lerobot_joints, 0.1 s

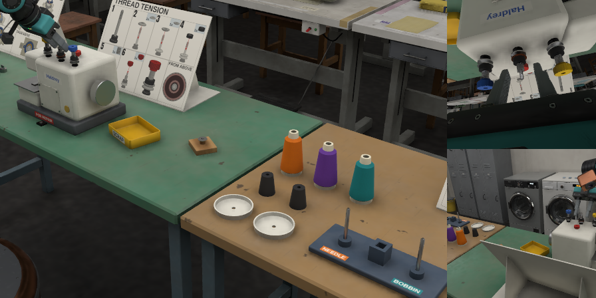R joints 33 -28 120 13 51 -21, 454 -208 237, 60 -18 -78, 29 96 0, 40. Camera -930 -1293 819, 81 34 -47, 39 -92 0
{"j1.pos": 32.8, "j2.pos": -28.2, "j3.pos": 120.1, "j4.pos": 12.6, "j5.pos": 51.2, "j6.pos": -20.5, "grip.pos": 37}

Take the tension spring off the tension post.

{"j1.pos": 32.8, "j2.pos": -28.2, "j3.pos": 120.2, "j4.pos": 12.6, "j5.pos": 51.0, "j6.pos": -20.6, "grip.pos": 37}
